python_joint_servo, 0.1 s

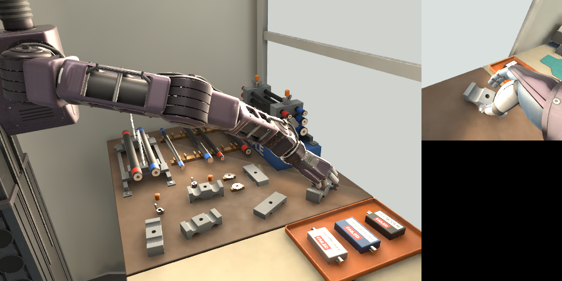R joints 81 32 -120 56 47 -41 131, 685 -286 43, 40 22 -89, 49 -87 0, 46, tips 12 10 104, 20 69 106, 5 69 105, -8 34 56, -18 33 50. Torso joints 701. Base. Camera 202 -859 529, 28 85 -44, 94 -34 -7
arm.servo_j([1.406, 0.552, -2.086, 0.972, 0.818, -0.720, 2.290])
arm.gripper.move(0.046)
arm.move_thumb(0.012, 0.010, 0.104)
arm.move_index(0.020, 0.069, 0.106)
arm.move_middle(0.005, 0.069, 0.105)
arm.move_ring(-0.008, 0.034, 0.056)
arm.move_little(-0.018, 0.033, 0.050)
torso.move(0.701)
base.move(0.000, 0.000, 0.000)

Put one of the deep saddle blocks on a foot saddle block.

arm.servo_j([1.355, 0.521, -2.073, 0.897, 0.824, -0.688, 2.283])
arm.gripper.move(0.047)
